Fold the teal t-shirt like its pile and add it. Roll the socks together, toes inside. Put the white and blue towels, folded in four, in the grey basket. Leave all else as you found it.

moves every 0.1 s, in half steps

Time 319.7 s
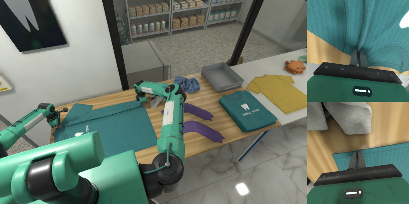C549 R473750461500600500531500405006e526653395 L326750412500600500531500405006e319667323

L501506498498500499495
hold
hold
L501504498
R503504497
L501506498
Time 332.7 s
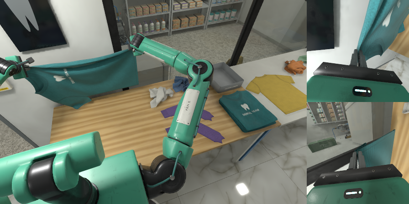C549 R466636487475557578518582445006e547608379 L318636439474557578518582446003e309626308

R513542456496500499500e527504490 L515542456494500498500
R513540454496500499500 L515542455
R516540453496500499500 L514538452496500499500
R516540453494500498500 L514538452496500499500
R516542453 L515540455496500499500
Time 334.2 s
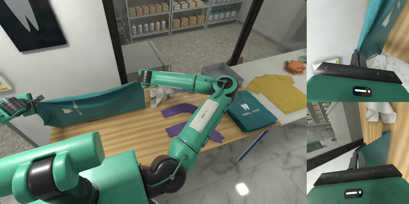C549 R478673450477566571520575437006e572621369 L330673402477566571521575437003e295639283

R515538455496500499500 L516540453496500499500
R515538455496500499500 L513540454496500499500
R514540452496500499500 L513540454496500499500
R513540454496500499500 L515540455496500499500
R515540455496500499500 L515540455496500499500
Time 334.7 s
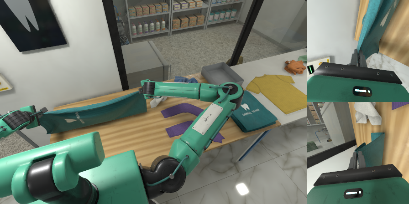C549 R481684438477569569521573435006e578627365 L334684390478569569522572435003e293643276

R515542455494500498500e516516491 L515540455496500499500
R515542455494500498500e516522491 L515540455496500499500
R513540454494500498500e518534491 L513542454494500498500
R516542453494500498500e514528490 L513542454492500497500
R515542455492500497500e511518491 L515542455492500497500
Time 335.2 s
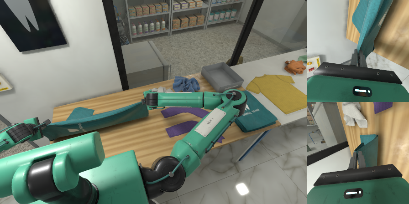C549 R486696426479573565523569431006e583634362 L338696378479573565523569431003e292647270

R515540456492500497500e509516492 L515542455492500497500
R513542454492500497500e506514494 L513542456492500497500
R515544455492500497500e509518492 L513544456492500499500
R515542455492500497500e514526490 L515544455492500497500
R515542455492500497500e511528491 L515542455492500497500
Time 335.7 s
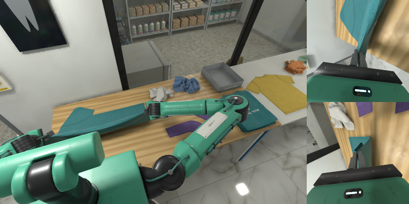C549 R489707415480577560524563427006e587640359 L341707367480577561525564427003e291650265

R515544455492500497500 L515544455492500497500
R513544456492500497500 L515544455492500497500
R515542456492500497500 L513544454492500497500
R515542455492500497500 L513542456492500497500
R515542455492500497500e510528489 L515542455492500497500
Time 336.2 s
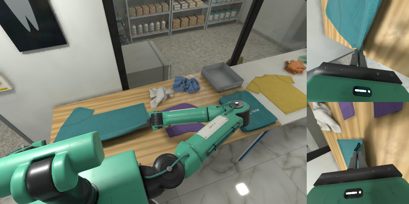C549 R493721402482582554526557422005e590645356 L346721354482582555526558422003e291654261

R515542455492500497500e508526488 L515542455492500497500e501510492
R516540453492500497500e508516490 L516542453492500497500e499504491
R513538454494500498500 L515540455492500497500
R514542452492500497500 L514542452491500497500
R516540453492500497500e509522486 L514538452491500497500
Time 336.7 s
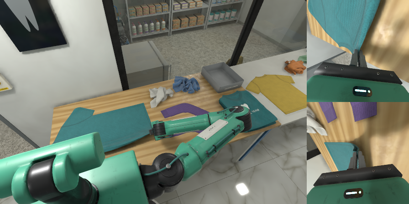C549 R497733390484586548527551418005e592651353 L350733341485586548527551418003e291657257

R516538453492500499500 L514538452492500497500
R517538451492500499500 L516538453492500499500
R515536450494500498500 L517538451494500500500
R516534453494500498500 L516536453494500498500
R515530456 L515530456
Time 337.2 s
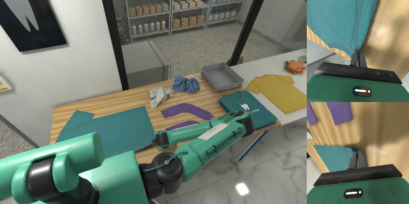C549 R501743377485589543527545415005e594655349 L354743329486589543528546416003e292660255

R513524462496500499500 L513524462496500499500
R510518472 L510518470496500499500
R507512479 L507512479
R504506489 L504506489
hold
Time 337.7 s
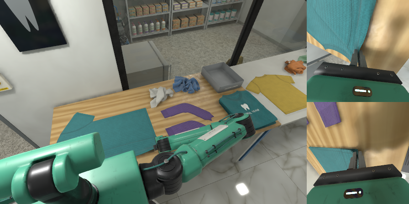C549 R503747371486590542528544415006e595657348 L356747323486590542528544415003e292662253

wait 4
R501500498 L501500498
hold
hold
hold
R501498498500500500525 L501500498500500500526
hold
hold
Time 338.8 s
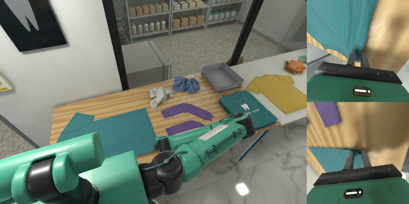C549 R503747371486590542528544415026e595657348 L356747323486590542528544415016e292662253

hold
R500500500
hold
hold
hold
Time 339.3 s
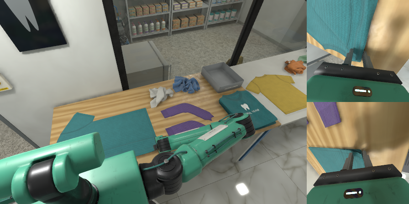C549 R503747372486590542528544415031e595657348 L356747323486590542528544415029e292662253

R503494491496500499500 L501494490496500499500
R504490482492500497503 L503490484492500497504
R505490485492500497500 L502490488494500498500
R503494492
L501498498
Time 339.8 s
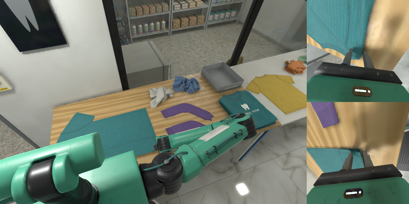C549 R504746369487592538528540413034e595656347 L356746321487591538529540413033e292661252

hold
hold
hold
R501492498496500499515 L501492498494500498514
R501484498491500497511 L501486498491500497510
R500476500485500493500 L501476498485500495500
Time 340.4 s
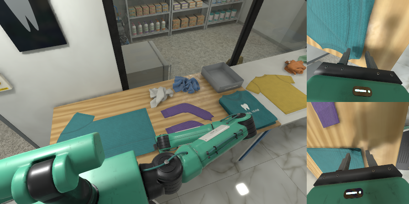C549 R504744369488593534529536411049e595655347 L356745321489593535529537412043e292660252

R500468500484500492492 L501468498481502494497
R500462500479500493500 L500460500479502493500
R498460506479500493500 L500456506477500492500e500476525
R493458521481500494500 L497452528480500496500e498474544
R487458540485500495503 L495450553485500495503
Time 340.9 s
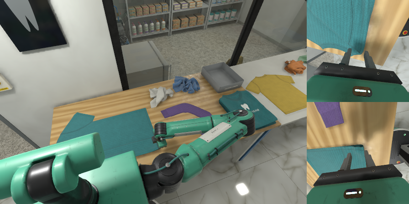C549 R504735370494598519530520407041e594652350 L356735323494598518530519407040e291654257

R481460557487500496500 L492450573487500496500
R478464564489500496500 L490456585489500496503
R480474567489500496500 L491468590489500496500
R480484565491500497500 L492480588491500497500
R482494559494500498500 L493490584494500498500e515490575
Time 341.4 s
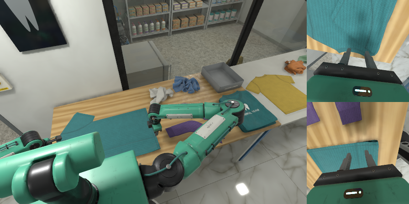C549 R497726389498600505531506405044e585648361 L353724347498600505531505405044e293651277

R481498557498500499500 L495496585498500499500
R481500557 L495500585
R483502558500500500500 L496502587500500500500
R483504556498500499500 L497504590498500499500
R481504557498500499503 L498504592e532500574
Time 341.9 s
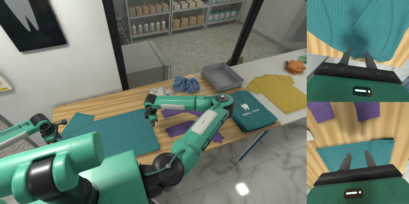C549 R492727405499600503531503405044e577648370 L352724371499600502531503405044e299651296

R481504557e461498533 L498506594
R483506556e460496531 L498506594500500500500
R482506555501500498500 L499506590
R482508555 L500508589500500500500
R482508553500500500500 L498508588
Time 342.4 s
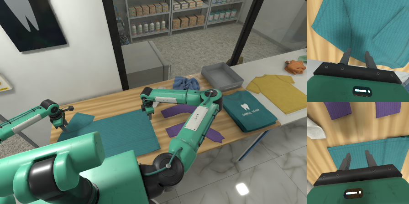C549 R487729421500600502531502405047e567648378 L351726398500600501531501405044e310652315

R485510552498500499500 L497512583500500500500
R483510551 L498512582e560514567
R483512549 L497514577500500500500e564514566
R483512549500500500500 L497516573500500500500e568522563
R484514547 L496520568e570526555
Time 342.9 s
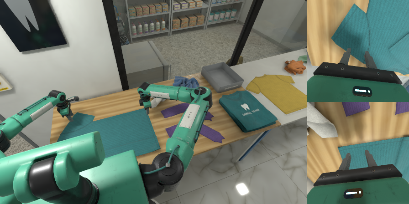C549 R482733436500600500531500405047e556650384 L351730421500600500530500405044e326657332

R485526545500500500500 L493534563e578532558
R485540544 L494548557
R488546536 L495558547
R490542528 L496556537
R493534521 L496546524
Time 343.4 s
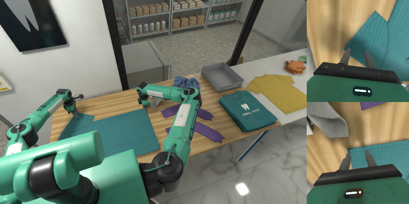C549 R479744447500600500531499405047e546656389 L350742436501600500530500405044e347667345

R496524513 L496532513
R498510506 L497518503
hold
R499496497 L500498494500500500500
hold
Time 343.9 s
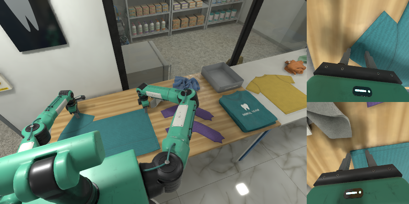C549 R478747449500600500531500405047e543659390 L349747439500600500530500405044e357670348

hold
hold
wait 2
R497496497
hold
hold
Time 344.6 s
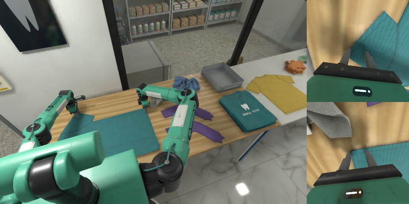C549 R478747449500600500531500405047e543658390 L349747439500600500530500405044e357670348

hold
R500498494 L499498491
R500502487 L498500489
R499504485 L496502488
R497504484 L496504488
R498504487 L497504491
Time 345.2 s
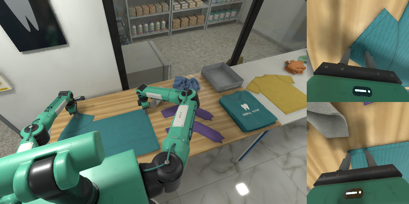C549 R478748447500600500531500405047e544659389 L348748438500600500530500405044e355671347

R498504493 L499504491
R499504497 L500504494
R499502497 L500504494
R499504497500500500497 L500504494
R499504497
